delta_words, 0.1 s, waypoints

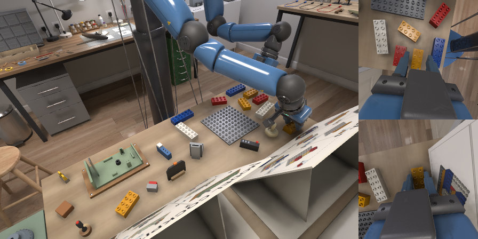R 372 500 516, 43 86 28, 55 0 -84, 31. L 282 471 741, -42 87 -27, -55 0 84, 46. Base. Camera 530, -5 66 75, 100 8 0

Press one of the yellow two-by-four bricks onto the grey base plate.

R right 1 close 12 L up 1 tipaway 0 B500500500
